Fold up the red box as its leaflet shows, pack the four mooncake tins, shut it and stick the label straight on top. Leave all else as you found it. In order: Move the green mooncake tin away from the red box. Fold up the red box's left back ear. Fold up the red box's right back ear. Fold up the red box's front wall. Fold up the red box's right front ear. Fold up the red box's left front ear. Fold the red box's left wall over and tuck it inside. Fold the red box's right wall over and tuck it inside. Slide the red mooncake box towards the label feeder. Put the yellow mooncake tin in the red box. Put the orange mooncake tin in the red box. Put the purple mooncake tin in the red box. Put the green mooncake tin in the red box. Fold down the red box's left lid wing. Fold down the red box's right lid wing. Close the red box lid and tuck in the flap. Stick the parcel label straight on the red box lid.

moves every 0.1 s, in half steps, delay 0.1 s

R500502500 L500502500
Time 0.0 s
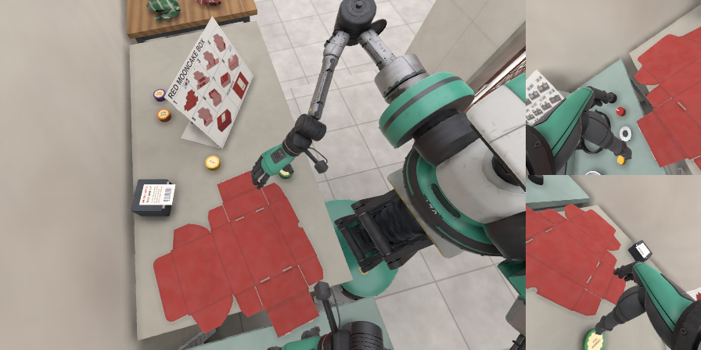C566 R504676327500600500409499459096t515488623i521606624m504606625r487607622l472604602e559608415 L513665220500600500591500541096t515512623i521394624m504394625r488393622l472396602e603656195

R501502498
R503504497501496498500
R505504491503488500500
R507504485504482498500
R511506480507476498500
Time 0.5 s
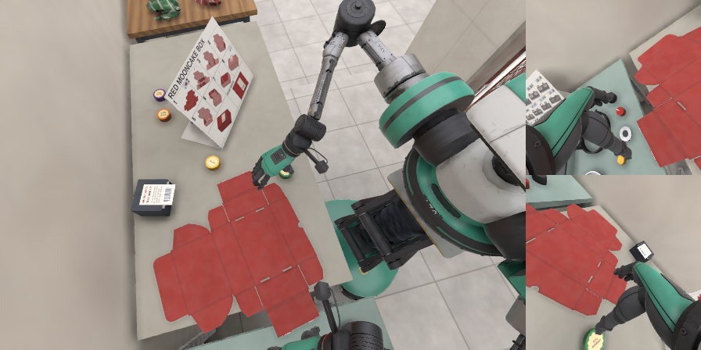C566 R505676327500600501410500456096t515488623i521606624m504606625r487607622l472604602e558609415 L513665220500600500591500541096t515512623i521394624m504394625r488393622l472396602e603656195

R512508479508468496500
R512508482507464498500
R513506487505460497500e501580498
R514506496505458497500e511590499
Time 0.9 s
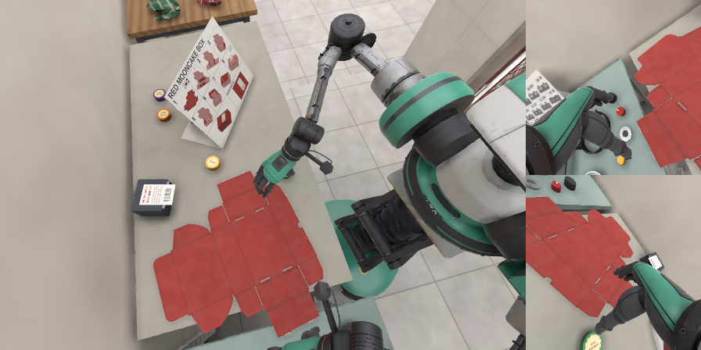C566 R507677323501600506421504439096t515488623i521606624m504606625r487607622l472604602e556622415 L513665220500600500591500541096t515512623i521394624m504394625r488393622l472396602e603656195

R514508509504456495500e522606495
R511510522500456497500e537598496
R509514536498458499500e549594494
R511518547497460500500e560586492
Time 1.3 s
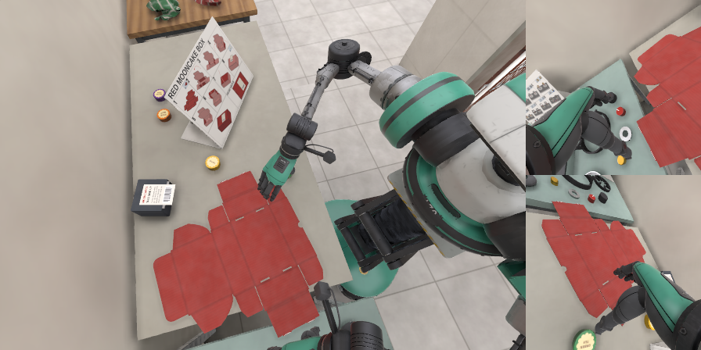C566 R510678324501600508443507418096t515488623i521606624m504606625r487607622l472604602e561642414 L513665220500600500591500541096t515512623i521394624m504394625r488393622l472396602e603656195

R513522557497464500500e566576492
R515526564496468502500e568566489
R515526567496472502500e568554489
R518526564497476503500e564542488
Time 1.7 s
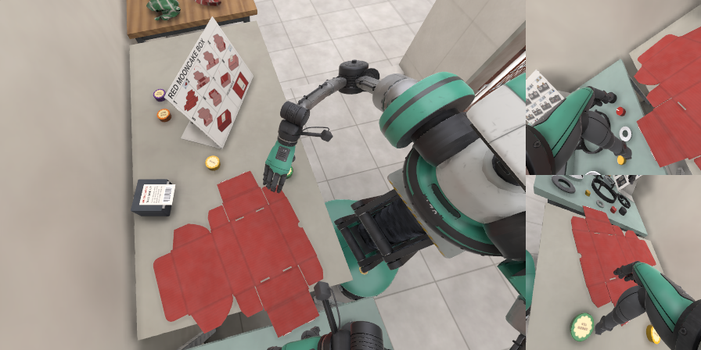C566 R512681335499600505465504406096t515488623i521606624m504606625r487607622l472604602e574658413 L513665220500600500591500541096t515512623i521394624m504394625r488393622l472396602e603656195

R519524559497480503500
R519520549497484503500
R514516537497488503500
R508510522
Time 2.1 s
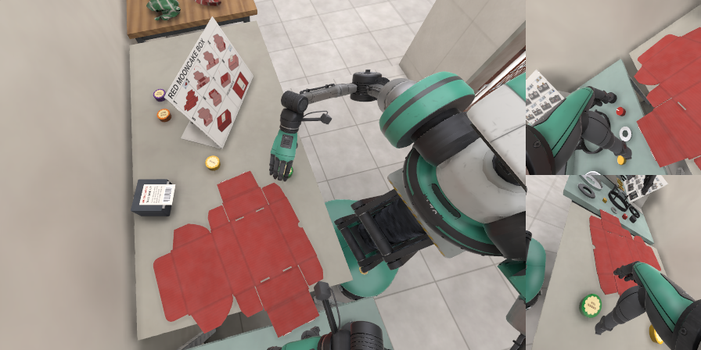C566 R515686347496600501479501402096t515488623i521606624m504606625r487607622l472604602e587665410 L513665220500600500591500541096t515512623i521394624m504394625r488393622l472396602e603656195

hold
R502502501
hold
hold
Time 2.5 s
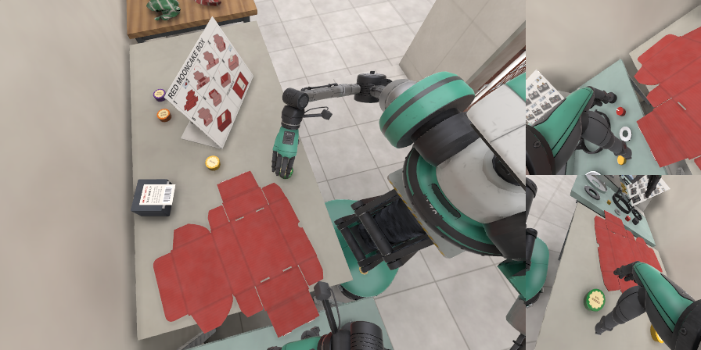C566 R516687350495600501481500402096t515488623i521606624m504606625r487607622l472604602e590666410 L513665220500600500591500541096t515512623i521394624m504394625r488393622l472396602e603656195

hold
hold
R500504500
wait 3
R498530496t500505501i500495501m500495500r500495500l500497502
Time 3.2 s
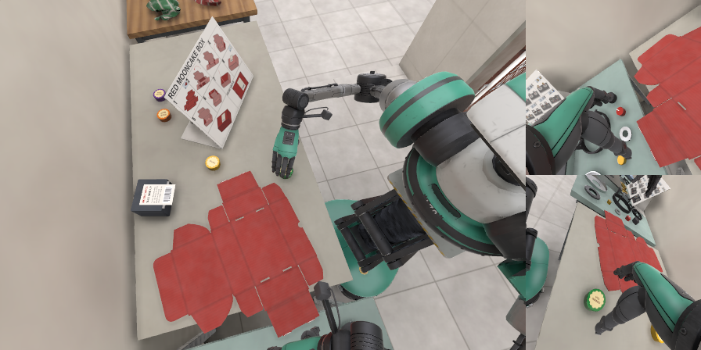C566 R516687350495600501481500402096t515488623i521606624m504606625r487607622l472604602e590666410 L513665220500600500591500541096t515512623i521394624m504394625r488393622l472396602e603656195

R495558493500498500500t500510501i500490501m500489500r500489500l500492504
R495574493t500508501i500488501m500488500r500488500l500491504
R495570496t500506500i500495500m500495500r500495500l501493503
R500568497t500505500i500496500m500495500r500496500
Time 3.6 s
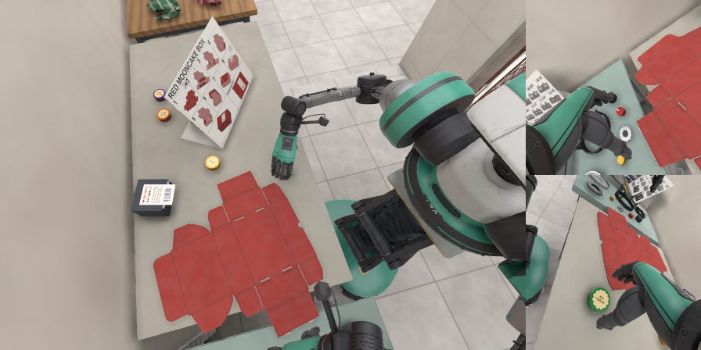C566 R515696349495600501482500402085t515496624i521596626m504597625r488597622l472597606e591667409 L513665220500600500591500541096t515512623i521394624m504394625r488393622l472396602e603656195

R501562498t500506501i500498500m500499500r500497500
R501540498t500502500m500498500r500498500l500499501
R500516500t500506500i500498500m500499500r500499500
Rt500512500i500494500m500497500
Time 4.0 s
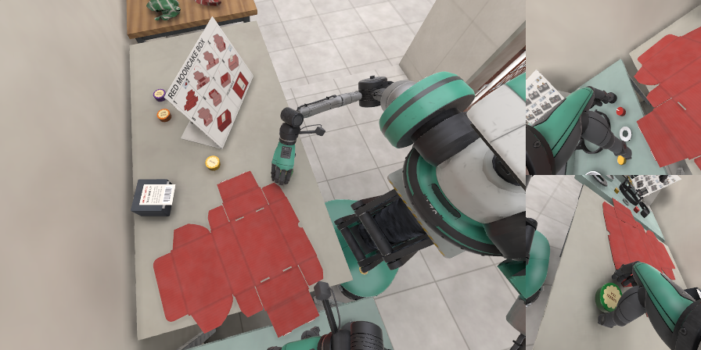C566 R515707348495600501482500402076t515502625i521592626m504593625r488593622l473594607e593669408 L513665220500600500591500541096t515512623i521394624m504394625r488393622l472396602e603656195

Rt500502500i500497500m500496500r500497500l500497501
Rt500504500i500493500m500491500r500491500l500492502
Rt500497500i500490500m500488500r500488500l500490501
Rt500498500i500489500m500488500r500488500l500487501
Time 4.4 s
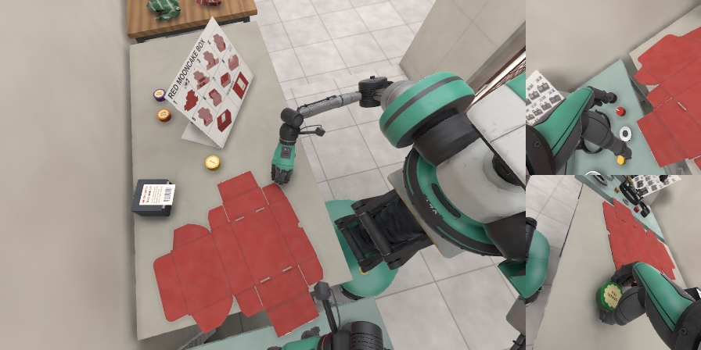C566 R515707348495600501482500402065t515508625i521587626m504589625r488589622l472590609e594669408 L513665220500600500591500541096t515512623i521394624m504394625r488393622l472396602e603656195

Rt500501500i500500499m500499500r500494500l500495500
Rt500509500i500499500m500501500r500497500l500498500
Rt501518498i500496499m500500499r500498500l500499500
Rt501522497i500490499m500495499l500499500
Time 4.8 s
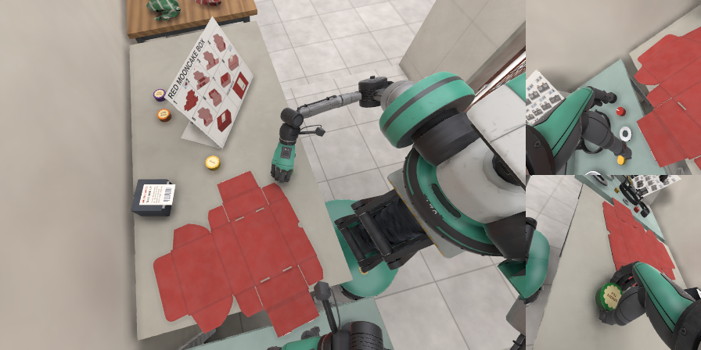C566 R515707348495600501482500402057t515509625i521581625m504581625r488579622l472580609e594669408 L513665220500600500591500541096t515512623i521394624m504394625r488393622l472396602e603656195

Ri500490499l500499500
Rt501519497i499486499m500491499r500496500l500496500
Ri499485498
hold
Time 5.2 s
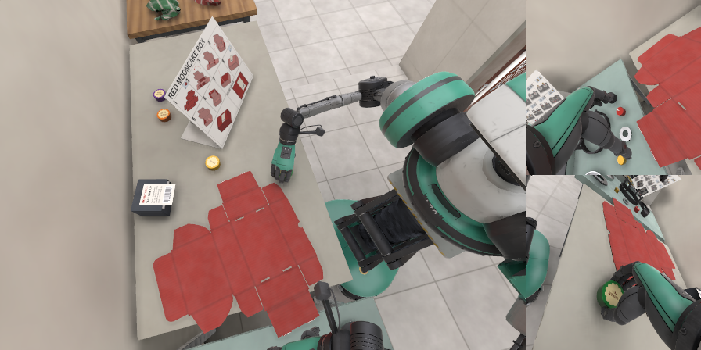C566 R515707348495600501482500402051t515515624i521581625m504581625r488576622l472578609e594669408 L513665220500600500591500541096t515512623i521394624m504394625r488393622l472396602e603656195

Ri500486498
hold
R500486500
R500458500
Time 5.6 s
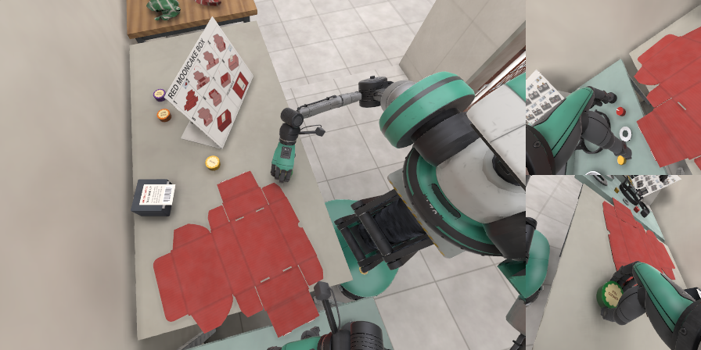C566 R515707348495600501482500402051t515514624i521580625m504580625r488574622l472575609e594669408 L513665220500600500591500541096t515512623i521394624m504394625r488393622l472396602e603656195

R500434500
R500426500
R500442500
R500472500
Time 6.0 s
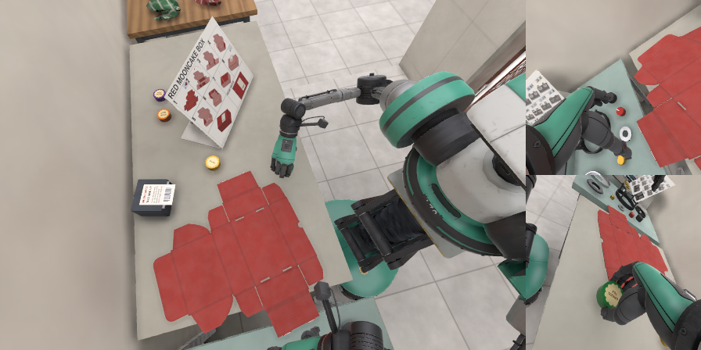C566 R515694348494600501482500402051t515514624i521580625m504580625r488574622l472575609e591667409 L513665220500600500591500541096t515512623i521394624m504394625r488393622l472396602e603656195

hold
hold
R500502500500502500500
hold
B501496500
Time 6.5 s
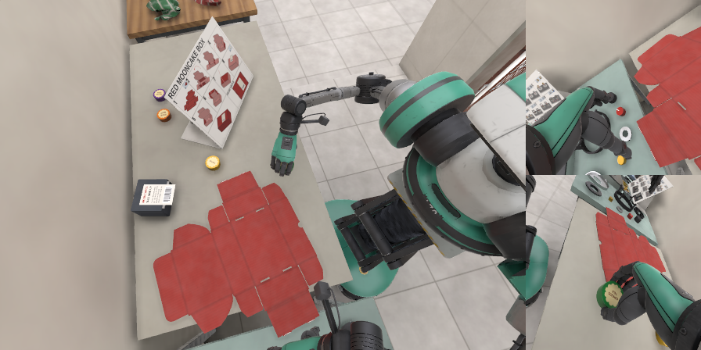C566 R515692348495600501481500402051t515514624i521580625m504580625r488574622l472575609e590667409 L513665220500600500591500541096t515512623i521394624m504394625r488393622l472396602e603656195

B505486501
B510470501
B514456502
B517447502
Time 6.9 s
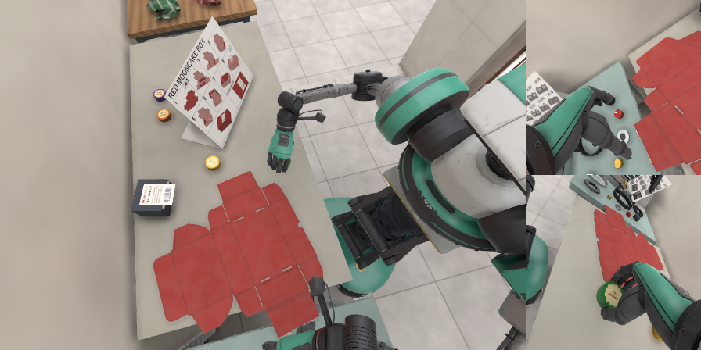C566 R511692353494600502482500402051t515514624i521580625m504580625r488574622l472575609e586667413 L509665225500600501591500541096t515512623i521394624m504394625r487393622l472396602e600656199

B518444502
B517447501
B514457501
B510471501
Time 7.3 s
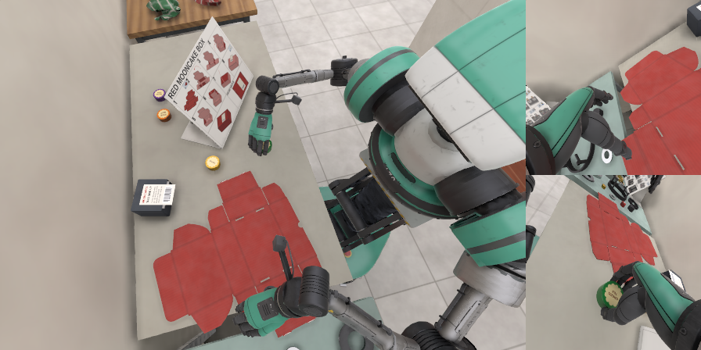C566 R494693371495600501482500402051t515514624i521580625m504580625r488574622l472575609e571667430 L493665243501600500591500541096t515512623i521394624m504394625r488393622l472396602e585656216

B505486501
hold
hold
hold
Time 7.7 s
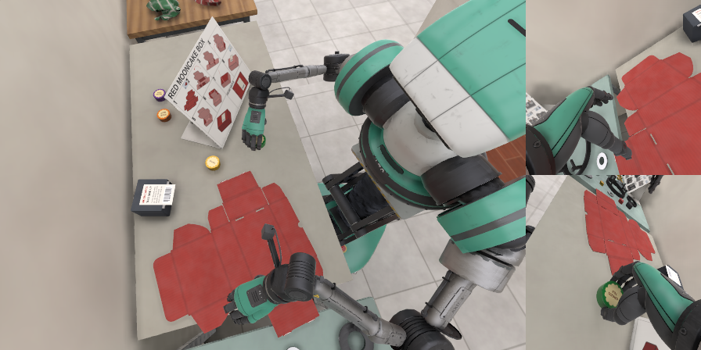C566 R490692375495600501482500402051t515514624i521580625m504580625r488574622l472575609e565667436 L489665247501600500591500542096t515512623i521394624m504394625r488393622l472396602e579656222

hold
hold
hold
hold
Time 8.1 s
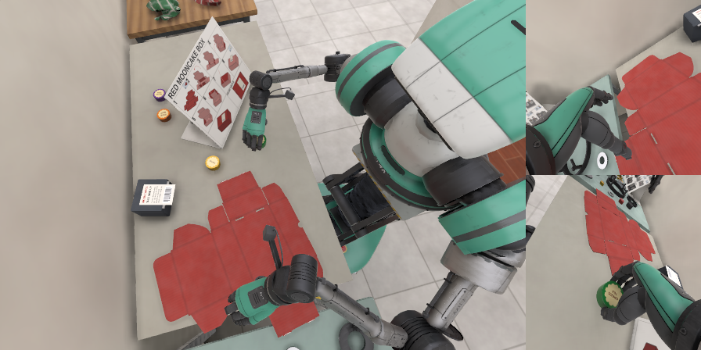C566 R490693375495600501482500402051t515514624i521580625m504580625r488574622l472575609e565667436 L489665247500600500591500542096t515512623i521394624m504394625r488393622l472396602e580656222

hold
L498502499
L486506501501504506500
L464512499503508513500e497522516
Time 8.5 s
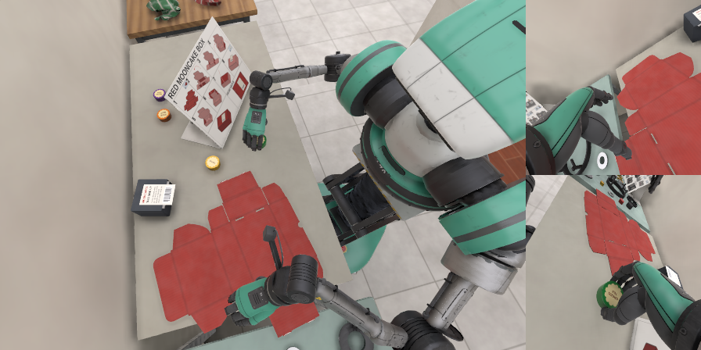C566 R490692374495600501482500402051t515514624i521580625m504580625r488574622l472575609e565667436 L489665246500600500591500542096t515512623i521394624m504394625r488393622l472396602e579656222

L443520495502514523500e496542530
L425530485502516530500e497558544
L416542473498516537500e504566552
L419556460494512539500e511570563
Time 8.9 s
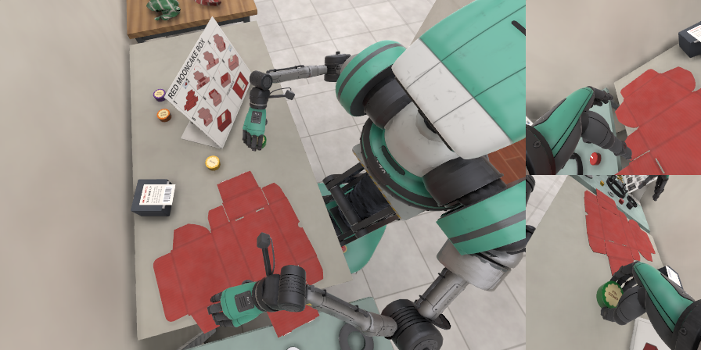C566 R490692374495600501482500402051t515514624i521580625m504580625r488574622l472575609e565667436 L476669245484599503594514533096t515512623i521394624m504394625r488393622l472396602e579663227

L434572449488508537500e517570568
L453584444482504532500e523566567
L472588446480500525500e525558561
L487580456480498518500e522544552
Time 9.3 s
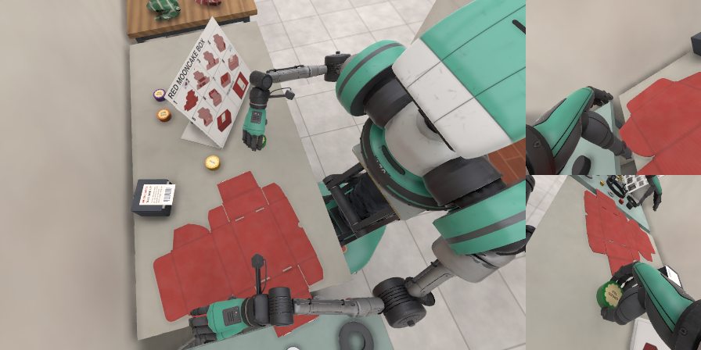C566 R490692374495600501482500402051t515514624i521580625m504580625r488574622l472575609e565667436 L463682235462593496589537525096t515512623i521394624m504394625r488393622l472396602e581676240

L496560471486498511500e517528537
L500534484e509514520
hold
hold
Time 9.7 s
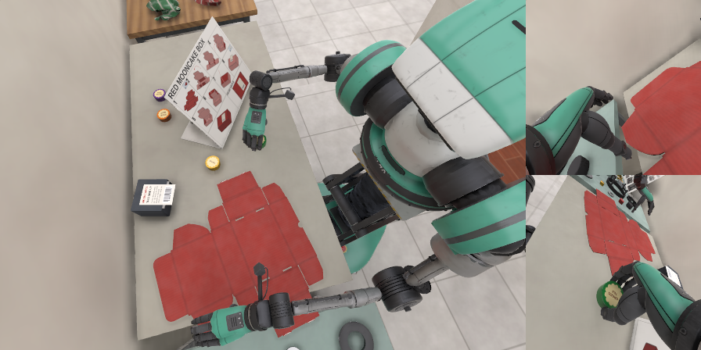C566 R490692374495600501482500402051t515514624i521580625m504580625r488574622l472575609e565667436 L461692229456589489586545522096t515512623i521394624m504394625r488393622l472396602e585683247

hold
hold
hold
L502502501
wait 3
R510504539500506500500
R518508576500512500500
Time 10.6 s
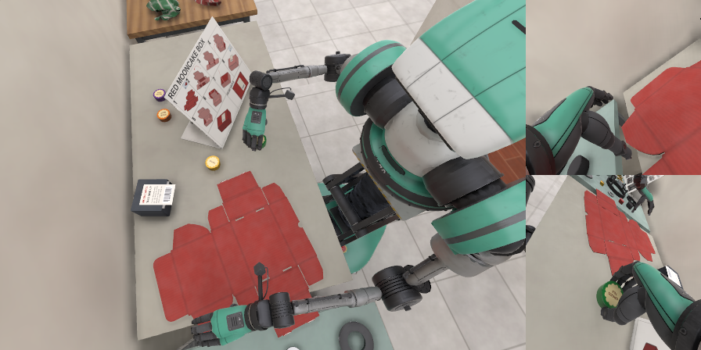C566 R490692374495600501482500402051t515514624i521580625m504580625r488574622l472575609e565667436 L461692230456589489586545522096t515512623i521394624m504394625r488393622l472396602e585683248

R526510598500516500500
R526510598500516500500
R526510598501516498500 L500502500
R524512597501516498500
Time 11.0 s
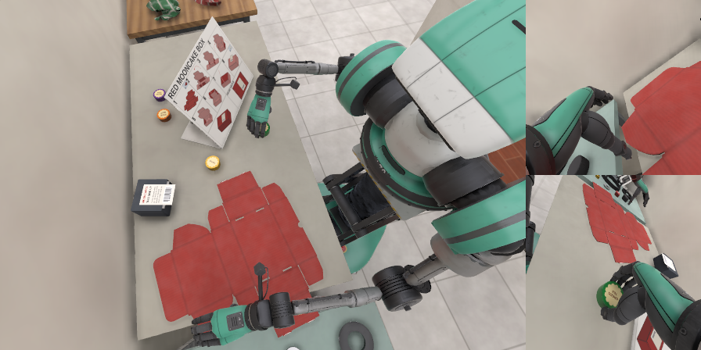C566 R494694391494600501473499404051t515514624i521580625m504580625r488574622l472575609e578668434 L462692230456589489586545522096t515512623i521394624m504394625r488393622l472396602e585683248

R523514596501516498500
R522520590501516498500
R517538565501512498500
R511556534
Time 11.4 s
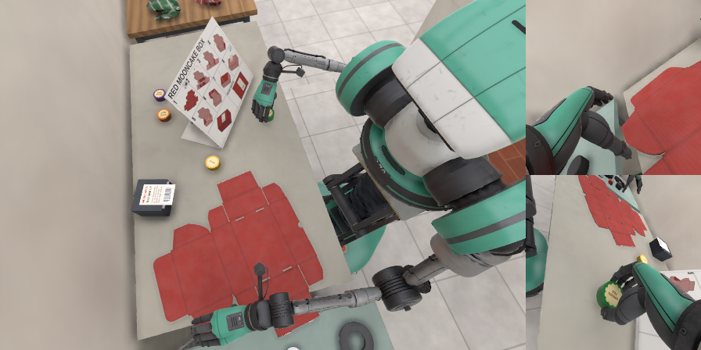C566 R499696410495600501462500407051t515514624i521580625m504580625r488574622l472575609e588668432 L461692230456589489586545522096t515512623i521394624m504394625r488393622l472396602e585683248

R504556511
R500544503t500515498i499490499m501494499
R500524500t500505500i500497500m500498500
Rt500499500i500501500m500501500r500501500l500501500
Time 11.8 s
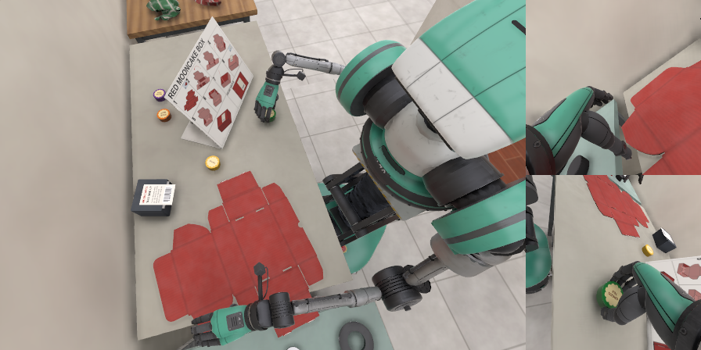C566 R500706415496600502460500408051t515514624i521580625m504580625r488574622l472575609e590670429 L461692230456589489586545522096t515512623i521394624m504394625r488393622l472396602e585683248

Rt500499500i500501500m500501500r500502500l500502500
Rt500499500i500502500m500502500r500503500l500503500
Rt500498500i500502500m500502500r500503500l500503500
Rt500494500i500506500m500505500r500507500l500507500
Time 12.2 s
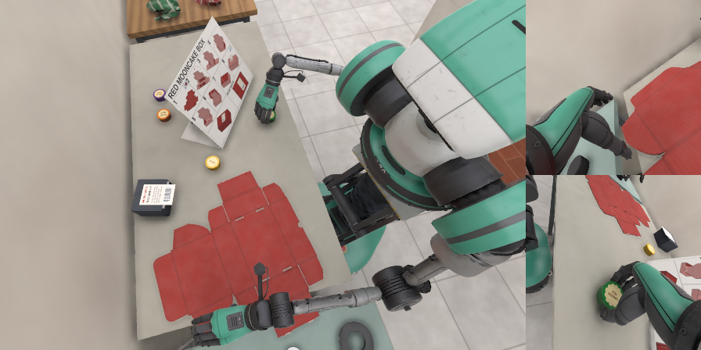C566 R500707415496600502460500408055t515512625i521582625m504582626r488575622l472577609e591670429 L461692230456589489586545522096t515512623i521394624m504394625r488393622l472396602e585683248

Rt500490500i500510500m500510500r500516500l500515498
Ri500508500l500514498
hold
hold
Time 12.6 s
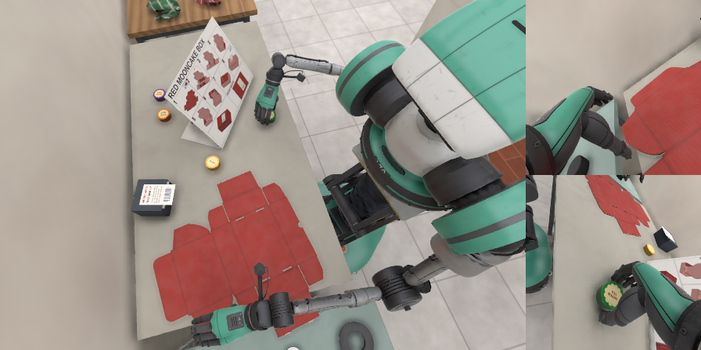C566 R500707415496600502460500408072t515503625i521591626m504591626r488589622l472591608e591670429 L461692230456589489586545522096t515512623i521394624m504394625r488393622l472396602e585683248

hold
hold
R499460502499498502500t500498500i500503500m500502500r500503500l500502499 Lt500495501i500505501m500506500r500506500l500504502
R495420496 Lt500489501i500511501m500511500r500511500l500508504
R481412472497502503500 Lt500492502i500505501m500504500r500506500l500504502
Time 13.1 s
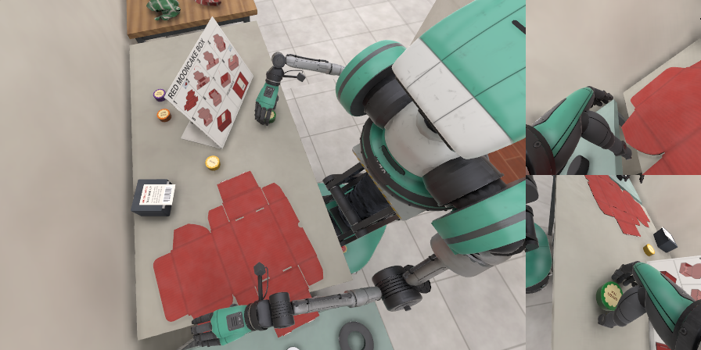C566 R500705415495600502460500408076t515501625i521592626m504592626r488593622l472594607e590669430 L461692230456589489586545522096t515511623i521396625m504395625r488394622l472397603e585683248

R466438444495508503500 Lt500479503i500510502m500506501r500506500l500505502
R450468418491514505500 Lt500497500i500503500m500503500l500498499
R442488406489516507500 Lt500490501i500506501l500502501
R440498400488516508500 Lt501479499i500511501m500506500
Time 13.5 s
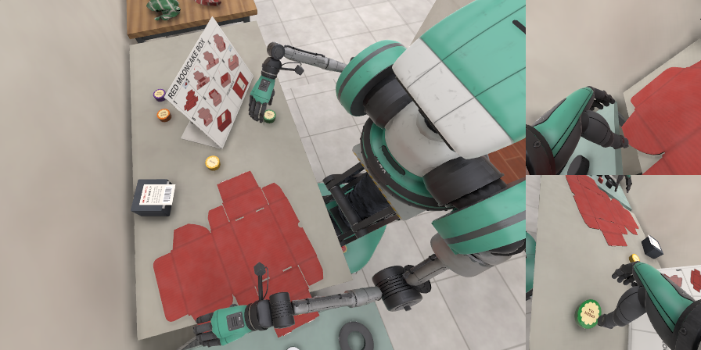C566 R494691405493600499456496410080t515499625i521594626m504594626r488595622l473593608e584669432 L461692230456589489586545522073t515494626i521407627m504404626r488404622l472403606e585683248

R440500400488514508500 L500502500t500505499i500498499m500501500
R440500400487514510500 Lt500496500i500502500m500504500
R440500400487516510500 Lt499517498i500493498m500498500l501501501
R440500400487516510500 Li500496499
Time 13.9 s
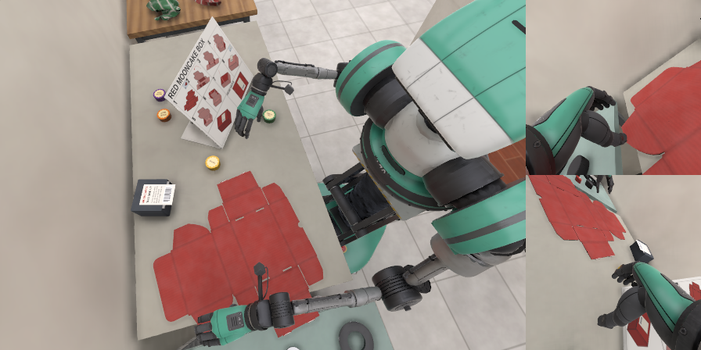C566 R482690385488599492448486416080t515499625i521594626m504594626r488595622l473593608e574673431 L461692230456589489586545522067t515491626i521410626m504407626r488405622l472404606e585683248

R440500400488516508500
R440500400488516508500
R440500400488516511500 Ll499499499
R441502398488516511500
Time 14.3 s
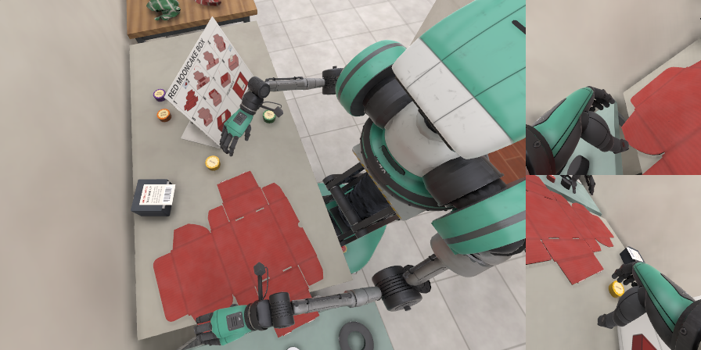C566 R469689365481597485439477424080t515499625i521594625m504594626r488595622l473593608e562676427 L461692230456589489586545522079t515500624i521406625m504406626r488405622l473406607e585683248

R441502398487516510500
R441502398487516510500
R441502398487516510500
R441502398487516510500
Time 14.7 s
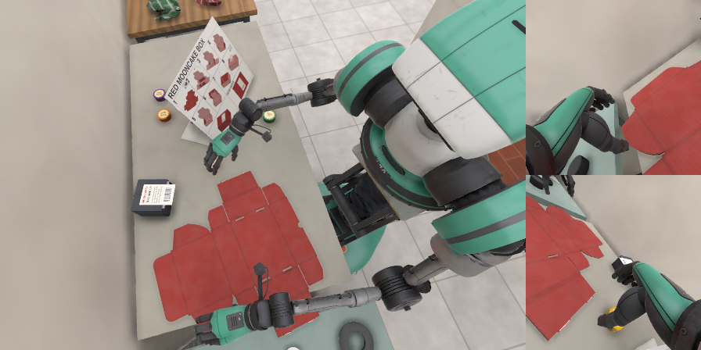C566 R457689345474594480433467433080t515499625i521594625m504594626r488595622l473593608e549682417 L461692230456589489586545522080t515500624i521406625m504406626r488405622l473408608e585683248

R442502396488516508500 L500504500
R446508399488516508500 L499516502
R449520407488516508500 L499530502
R466538437492510506500 L499538504
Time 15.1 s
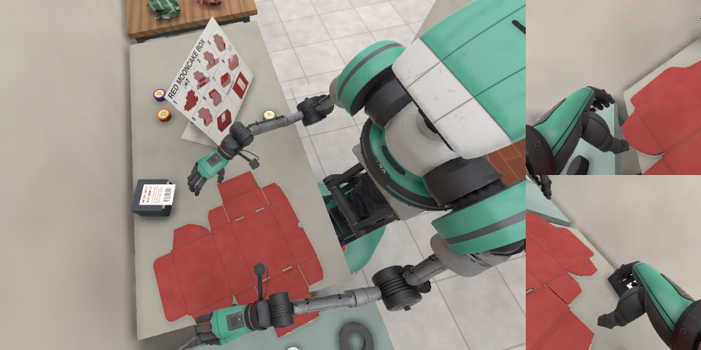C566 R445689325467591475428458444080t515499625i521594625m504594626r488595622l473593608e540687399 L461693230456589489586545522080t515500624i521406625m504406626r488405622l473408608e585683248

R484552466 L499538504
R495560491 L499536504499498502500
R500558497 L499534504
R502540501 L500524503
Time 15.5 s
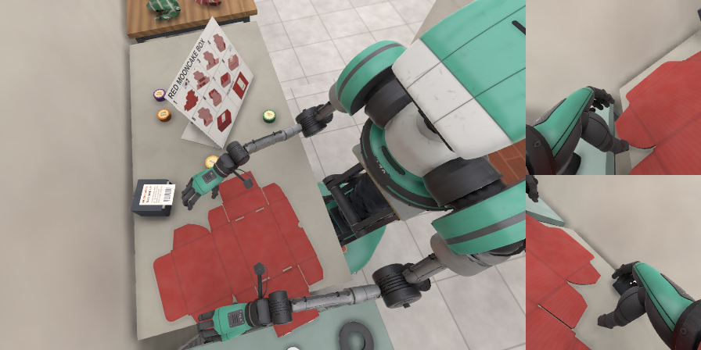C566 R440697316463589474427455449080t515499625i521594625m504594626r488595622l473593608e540689390 L461700230456589489586546522080t515500624i521406625m504406626r488405622l473408608e586684250

L500512500
hold
hold
hold
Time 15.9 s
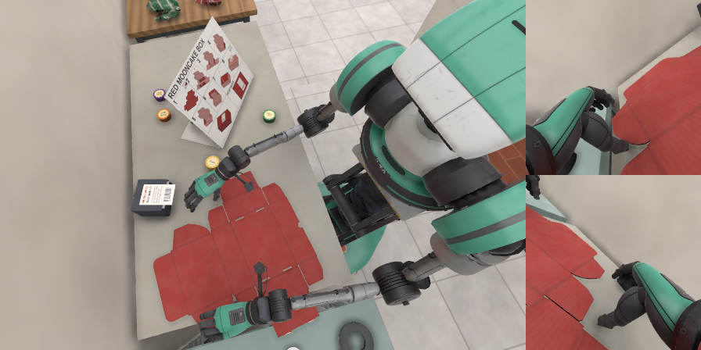C566 R440702316463589474427455449080t515499625i521594625m504594626r488595622l473593608e542690390 L461703230456589488586546523080t515500624i521406625m504406626r488405622l473408608e586685251

R500502500
R500504500 L500502500
L500504500
R500504500
R500504500 L500506500
R500506500
